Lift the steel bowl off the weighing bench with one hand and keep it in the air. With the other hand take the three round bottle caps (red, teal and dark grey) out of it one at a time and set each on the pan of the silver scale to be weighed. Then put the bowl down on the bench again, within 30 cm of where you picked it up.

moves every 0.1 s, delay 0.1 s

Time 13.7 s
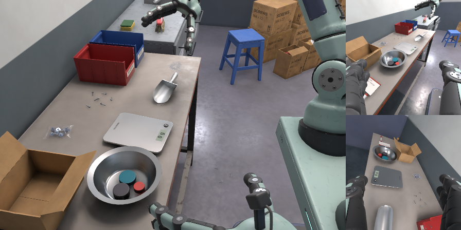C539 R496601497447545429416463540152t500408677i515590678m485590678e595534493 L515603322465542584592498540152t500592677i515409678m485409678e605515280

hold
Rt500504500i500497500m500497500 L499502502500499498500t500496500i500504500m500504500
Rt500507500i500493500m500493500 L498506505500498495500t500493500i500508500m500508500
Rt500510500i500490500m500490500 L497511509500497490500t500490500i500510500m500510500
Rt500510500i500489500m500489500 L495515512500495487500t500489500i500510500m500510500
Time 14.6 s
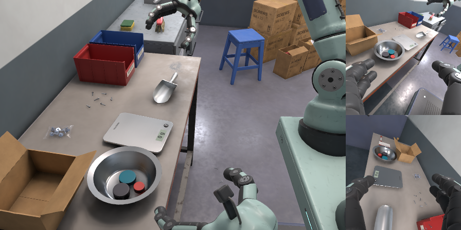C539 R496601497446545429416463540122t500426677i515570678m485570678e595534493 L512613330469552579580470551122t500574677i515430678m485430678e598516279

Rt500506500i500489500m500489500 L494520516498490483500t500494500i500511500m500511500
Rt500507500i500489500m500489500 L494519516498489483500t500493500i500511500m500511500
Rt500508500i500488500m500488500 L495519516498488484500t500492500i500511500m500511500
Rt500509500i500488500m500488500 L496518516498488485500t500492500i500511500m500511500
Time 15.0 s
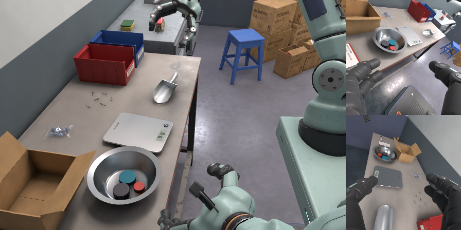C539 R496601497446545429416463540101t500434677i515557678m485557678e595534493 L509622337471561573562453563101t500566677i515443678m485443678e593517280

Rt500509500i500488500m500488500 L496517516498487485500t500491500i500512500m500512500
Rt500509500i500488500m500488500 L495518516498487485500t500491500i500512500m500512500
Rt500509500i500490500m500490500 L496517515498486486500t500491500i500512500m500512500
Rt500509500i500495500m500495500 L496516515498485487500t500491500i500512500m500512500
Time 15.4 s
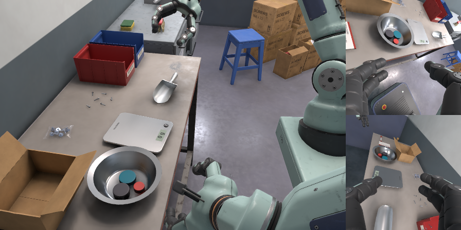C539 R496601497446545429416463540077t500444677i515543678m485543678e596534493 L508630344472570566538444574077t500556677i515456678m485456678e587518282

Rt500509500i500496500m500496500 L496515515498484488500t500491500i500512500m500512500
Rt500510500i500498500m500498500 L496515515497484488500t500490500i500512500m500512500
Rt500501500 L497515515497484489500t500490500i500506500m500506500
Rt500507499i500493499m500493499 L497514515498483490500t500489500i500506500m500506500
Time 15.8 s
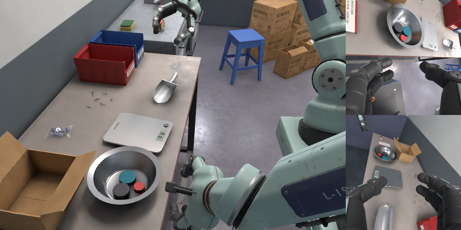C539 R496601497446545429416463540064t500454677i515540678m485540678e595534493 L506637350471577557510443582053t500545677i515469678m485469678e582518287

Rt500502500i500499500m500499500 L497513514498482491500t500489500
Rt500505500i500501500m500501500 L497512514498482492500t500488500
Rt500506500i500498500m500498500 L497511514499481493500t500496499i500503499m500503499
Rt500502500i500502500m500502500 L497510514499480494500t500489496i500509497m500509497
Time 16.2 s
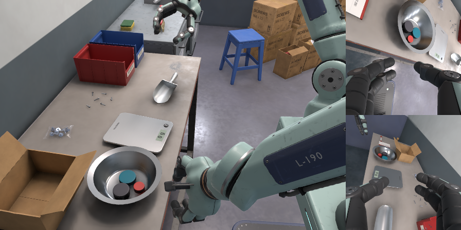C539 R496601497446545429416463540058t500458676i515538678m485538678e595534493 L505642355467582547481446582037t500532677i515472678m485473678e578518293

L498508513499480495500t500497500i500501500m500501500
L498507514500481496500t500496500i500502500m500502500
L498506514501481497500t500492498i500504499m500504499
L497505513501480498500t500500501i500497501m500497501
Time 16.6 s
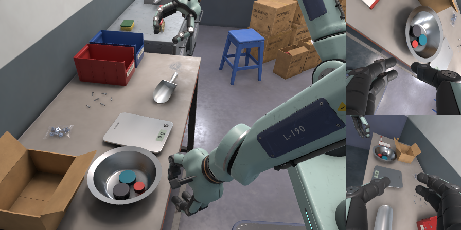C539 R497601497446545429416463540058t500459676i515539678m485539678e596534493 L503646361461584537455448573028t500527676i515477677m485477677e575517302

L497503514502480500500
L497503515502480501500t500505502
L496505514503480502500
L495506515505481503500t500501500i500499500m500499500
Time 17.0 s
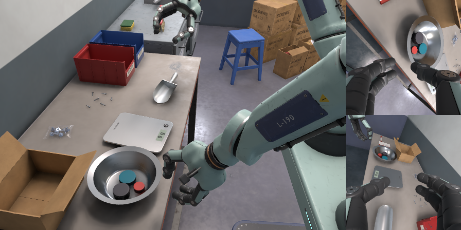C539 R496601497446545429416463540058t500459676i515539678m485539678e595534493 L502647367451583526437445555032t500528677i515473678m485473678e570519306

L493507516506481504500
L492509516507482505500
L492510517507484505500
L492510515507486506500
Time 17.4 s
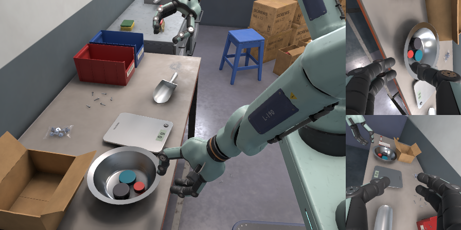C539 R496601497446545429416463540058t500459676i515539678m485539678e595534493 L498651373440578520429437532033t500529677i515473678m485473678e560524313

L493508513506489505500
L495507509505492504500
L497504506503495502500
L499502502502498501500
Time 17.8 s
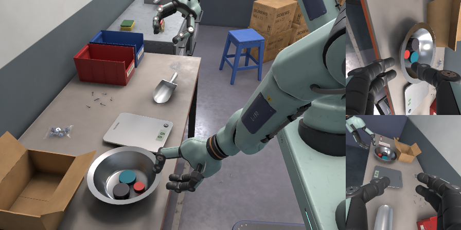C539 R496601497446545429416463540058t500459676i515539678m485539678e596534493 L496654377434573517429432519033t500529677i515473678m485473678e553528319

hold
hold
hold
L495506501t500497500i500503500m500503500
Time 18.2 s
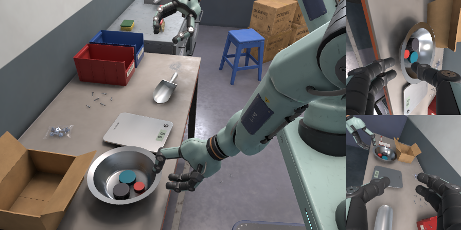C539 R496601497447545429416463540058t500459676i515539678m485539678e595534493 L496654377433573517430431518033t500529677i515473678m485473678e553529318

L490511503t500495500i500506500m500506500
L487514504t500495500
R500500499 L487514504t500495500i500506500m500506500
R499500492504499499500 L487514503t500495500i500506500m500506500
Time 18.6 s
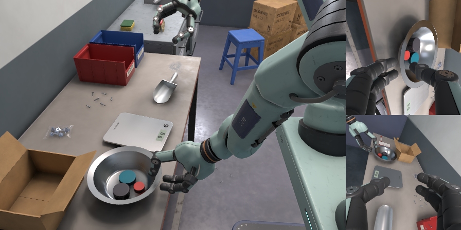C539 R496601497446545429416463540058t500459676i515539678m485539678e595534493 L491659379434573517429431518022t500523677i515479678m485479678e548533321

R498501483508499497500 L487513503t500495500i500506500m500506500
R496503471511498496500 L490511502t500495500i500506500m500506500
R495505462512497496500 L493507501t500495500i500506500m500506500
R494507455513497495500 L496505501t500495500i500506500m500506500
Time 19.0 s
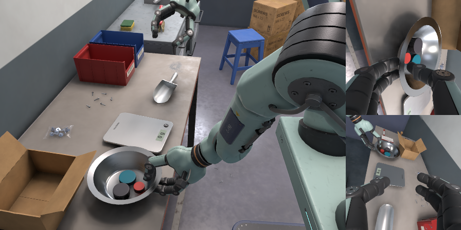C539 R495603486451557434413462532058t500459676i515540678m485540678e597529486 L487664380434573517429431518010t500517677i515485678m485485678e543538322

R493508451514497495500 Lt500495500i500506500m500506500
R493508448514497495500 L499501500t500495500i500500499m500506500
R493508448513497495500 Lt500498500
R493509449513496495500 Lt500491496i500508497m500507497
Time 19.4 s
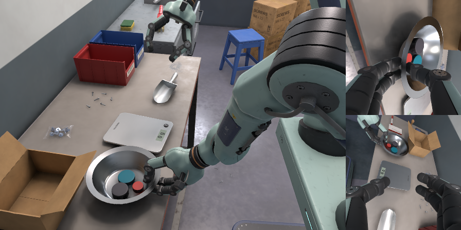C539 R492607466458572445409464521058t500459676i515540678m485540678e598522477 L486665380433573517430431518002t500514677i515488678m485490679e542538322

R493510449513496495500 Lt500482491i500516494m500514493
R493511449513496494500 Lt500481490i500517494m500515492
R493511449512496494500 L500499500t500483491i500513495m500513493
R493512449512496494500 L500497500t500482491i500514495m500514494
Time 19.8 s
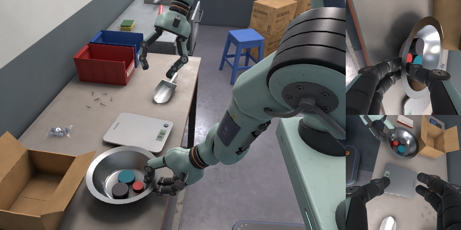C539 R489612444468584457405469509058t500459676i515540678m485540678e594521471 L486665380434573517429432518000t500512676i515491677m485492678e542538322

R493513450512496494500 L500494500t500481490i500514494m500514493
R493514450512496494500 L502490500i500515494
R493515450512496494500 L505486500t500480490m500515493
R493516450512496494500 L509481501t500479490i500516493m500516493
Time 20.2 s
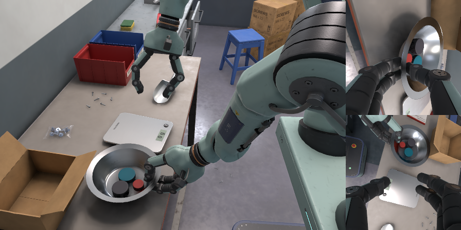C539 R486618424478593470403477499058t500459676i515540678m485540678e582521461 L487661380434573517429432518000t500512676i515491678m485492678e545536322

R493517450512495494500 L513479501t500477488i500518492m500518492
R493518451512495494500 L517479502t500476487i500519491m500519491
R493520453512495493500 L519481502
R494519458511495493500 L520483502
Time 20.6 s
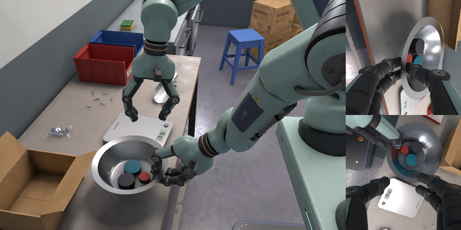C539 R483626404490598486401488489058t500459676i515540678m485540678e567526445 L494653381434573517429432518000t500512676i515491678m485492678e553529320

R495517464510496493500 L519484502
R496513474509496494500 L517487502
R498509482507497496500 L513490502
R499505491504498498500 L507495501
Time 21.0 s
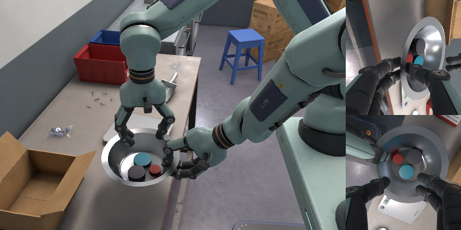C539 R481632392499600499402499482058t500459676i515540678m485540678e557533431 L501648381434573517429432518000t500512676i515491678m485492678e559524320

R500502497
hold
L500500500500500501500
hold
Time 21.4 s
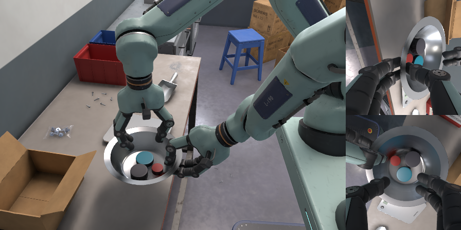C539 R481632391500600500402500481058t500459676i515540678m485540678e556533429 L501647382434573517429431518000t500512676i515491678m485492678e560524320

hold
R499508500498502501500
R499516499495505502500
R499521499493507502500
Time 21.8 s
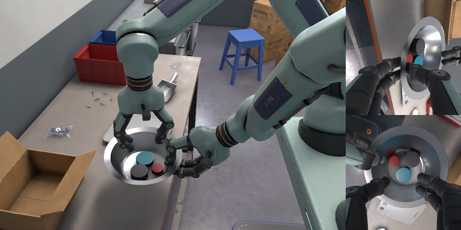C539 R481636391499600497401498485058t500459676i515540678m485540678e556534431 L501647381433573517430431518000t500512676i515491677m485492678e560524320

R499521500492507503500
R499521500492507503500
R500520501493506502500
R500518501495504501500
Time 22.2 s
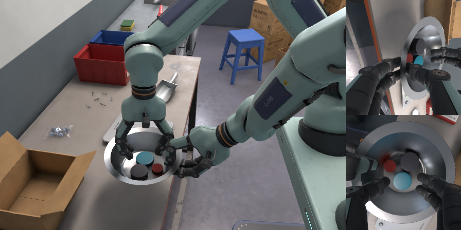C539 R480645391494599487400494495058t500459676i515540678m485540678e555535435 L501647382433573517430431518000t500512676i515491677m485492678e560524320

R500516500
R500511499
R501507500
Li500520490m500518491
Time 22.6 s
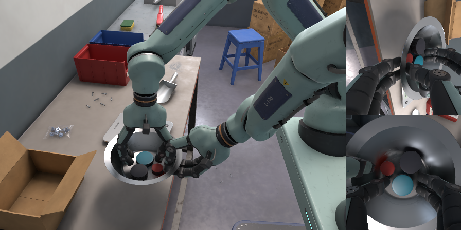C539 R480650391494599485400493496058t500459676i515540678m485540678e553536436 L501647381433573517430431518000t500512676i515491678m485492678e560524320

R500501500
hold
R500500500
hold
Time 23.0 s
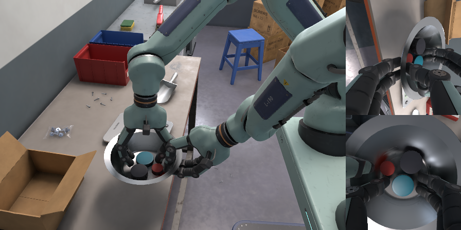C539 R480650391494599485400493496058t500459676i515540678m485540678e553536436 L501647381433573517430431518000t500512676i515491677m485492678e560524320

Rt500503500i500497500m500497500
R500500500t500505500i500495500m500495500
R500501500
Rt500505500i500496500m500496500
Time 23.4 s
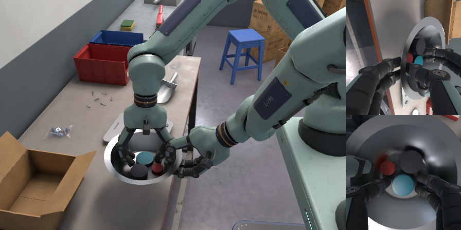C539 R480650391494599485400493496051t500463676i515536678m485536678e553537436 L501647382433573517430431518000t500512676i515491677m485492678e560524320

Rt500501500i500500501m500500501
Rt500507498i500495499m500495499
Rt500516495i500488497m500487497
Rt500525492i500481495m500480495
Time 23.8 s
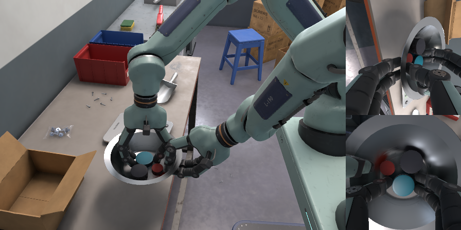C539 R481650391494599485400493496043t500467675i515531677m485535678e553537436 L501647382433573517430431518000t500512676i515491677m485492678e560524320

Rt500520494i500486496m500481495
R500499500t500516496i500493499m500482496
R500495501t500512497i500499500m500484496
R500489501t500508498i500502501m500487497
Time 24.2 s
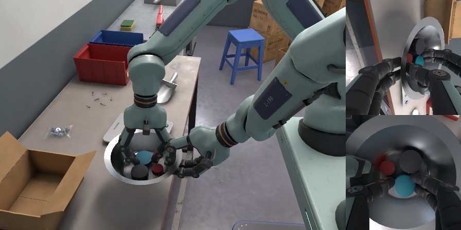C539 R480650391494599485400493496037t500470675i515523676m485536678e553536436 L501647382434573517430431518000t500512676i515491677m485492678e560524320

R500482502500501500500t500506499i500504501m500489498
R499475505500503500500t500503500i500506502m500491499
R496467514500505500500t500502500i500506502m500492499
R493463524500507500500t500501500i500503501
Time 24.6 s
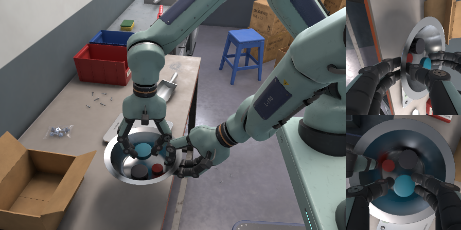C539 R480640394493599485400493500042t500468676i515528677m485536679e557533438 L501647381433573517430431518000t500512676i515491677m485492678e560524320

R490469535500508499500m500494499
R488479543500509499500t500501500i500501500
R485490548499509499500
R485497550499508499500 Lm500517492
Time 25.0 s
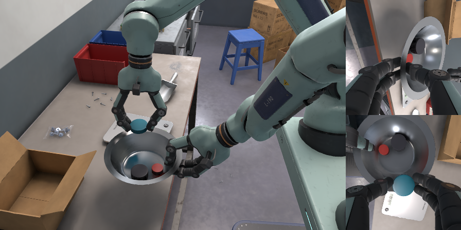C539 R475630411492599485401494513043t500466677i515529678m485535679e561531445 L501647382433573517430431518000t500512676i515491677m485492678e560524320

R485504551500508499500i500501500
R485509549500508500500
R486516547500509500500
R487521546500509500500
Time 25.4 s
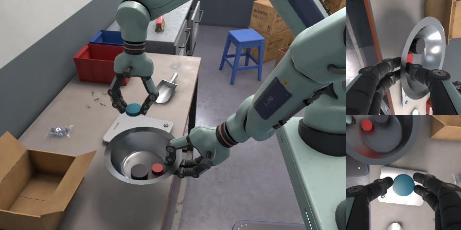C539 R469633431491599486403495525044t500466677i515530678m485535679e558535452 L501647381433573517430431518000t500512676i515491677m485492678e560524320

R488528542500508500500t500503499
R490535536500508500500t500504499i500499500m500494499
R491542529500508500500
R493545522500509500500m500493499
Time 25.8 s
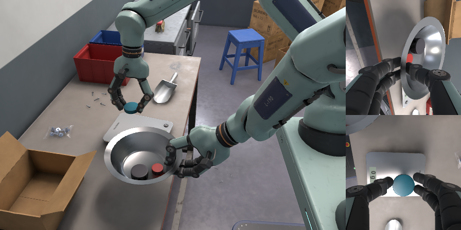C539 R464648447490599486407496536044t500466677i515530678m485535679e552542457 L501647382433573517430431518000t500512676i515491677m485492678e560524320

R496541514500509500500t500504499i500499500
R498533508499508500500m500494499
R500524504500505500500
R500517502500503500500t500503499i500501500m500495499
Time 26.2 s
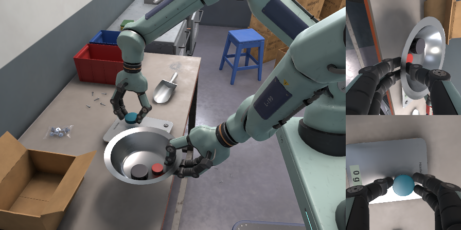C539 R463662452490599487411497546043t500466677i515529678m485534679e547549459 L501647382433573517430431518000t500512676i515491677m485492678e560524320

R500510500
R500506500500500501500
hold
Rt500506499i500499500m500494499
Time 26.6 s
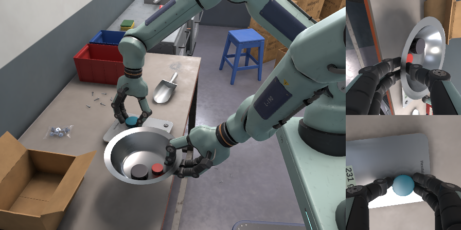C539 R463665452489598487412496547044t500466677i515530678m485534678e547550459 L501647382433573517430431518000t500512676i515491677m485492678e560524320

Rt500508498i500497499m500493498
hold
Rm500493499
Rt500503499i500500501m500496499 Li500521489
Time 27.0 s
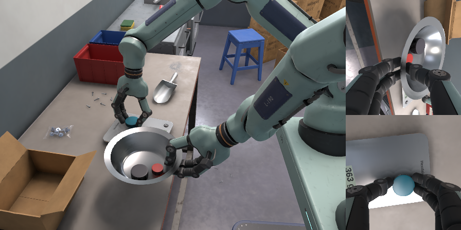C539 R463665452489598487412496547042t500467676i515527677m485534678e547550459 L501647382433573517430431518000t500512676i515491677m485492678e560524320

R500500500t500499500i500502500m500499500
Rm500500501
R500499500t500499500i500502500m500501500
R501495500t500499500i500503500
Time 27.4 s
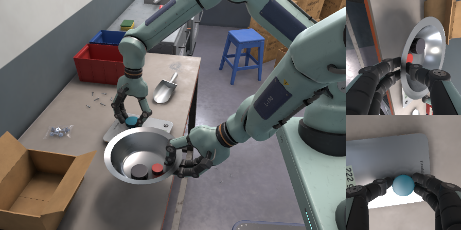C539 R463665452489598487412496547045t500465676i515529677m485535678e547550459 L501647382433573517430431518000t500512676i515492677m485492678e560524320

R501489499t500498500m500502500
R501480498t500494500i500506500m500505500
R501471496t500495500i500507501
R502461491t500497500m500502500
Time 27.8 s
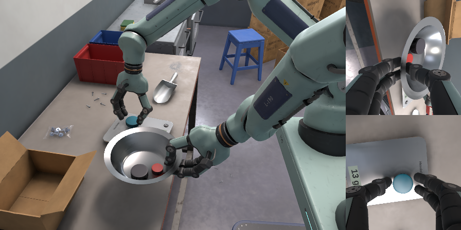C539 R463657451489598487412496547054t500461676i515534677m485539678e549546459 L501647382433573517430431518000t500512676i515492677m485492678e560524320

R503454485500499499500i500504501
R505452476
R507456467
R509464459i500501500
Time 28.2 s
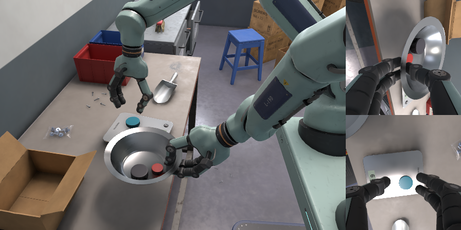C539 R465639441489599487411497546056t500460676i515538678m485539678e556537454 L501647382433573517430431518000t500512676i515492677m485492678e560524320

R511473453499500499500
R512482449
R512490446
R512495445500499500500
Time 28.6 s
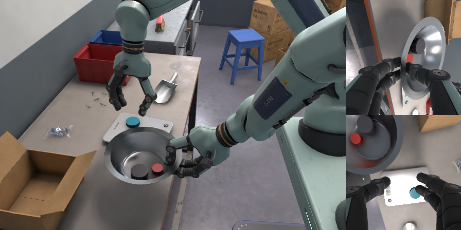C539 R470630421490598486411497546056t500460676i515538678m485539678e560532445 L501647382433573517430431518000t500512676i515492677m485492678e560524320

R513498445
R513500445
R513502445499500499500
R512504448
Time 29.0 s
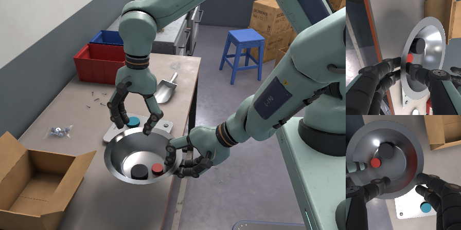C539 R475630397490599486411498546056t500460676i515538678m485539678e560530435 L501647382433573517430431518000t500512676i515492677m485492678e560524320

R510505455499499500500
R508507465e496503487
R506508476
R503507487
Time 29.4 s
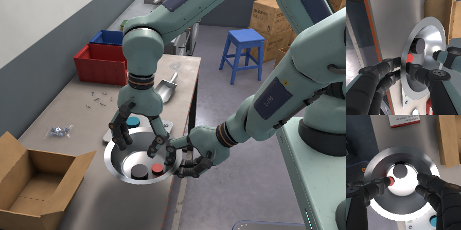C539 R478633382490598485411498545056t500460676i515538678m485539678e559531428 L501647381433573517430431518000t500512676i515492677m485492678e560524320

R501504495
hold
hold
R500509500
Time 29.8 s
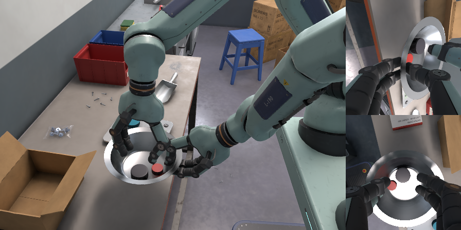C539 R479634380490598485411498545056t500460676i515538678m485539678e559531428 L501647382433573517430431518000t500512676i515492677m485492678e560524320

R501519500
R501525500
R500524501499500500500
R500521501
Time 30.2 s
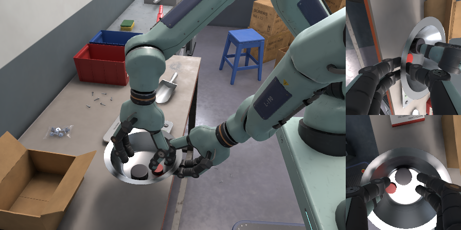C539 R479643380491598485411499545056t500460676i515538678m485539678e556534427 L501647381433573517430431518000t500512676i515492677m485492678e560524320

R500517500
R501511499
R501507500
R500503501
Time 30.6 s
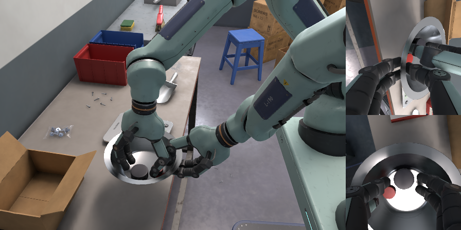C539 R479648380491598484411499545056t500460676i515538678m485539678e554535427 L501647381433573517430431518000t500512676i515492677m485492678e560524320

hold
R500500500
hold
Lm500516493
Rt500503500i500496500m500496500
R500501500t500505500i500495500m500495500
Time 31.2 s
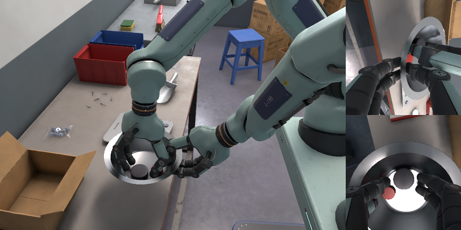C539 R479649380490598484411499545056t500460676i515538678m485539678e554536427 L501647382433573517430431518000t500512676i515492677m485492678e560524320

Ri500495500m500495500
Rt500505500i500495500m500494500
Rt500505500i500495500m500495500
Rt500503499i500497499m500497499
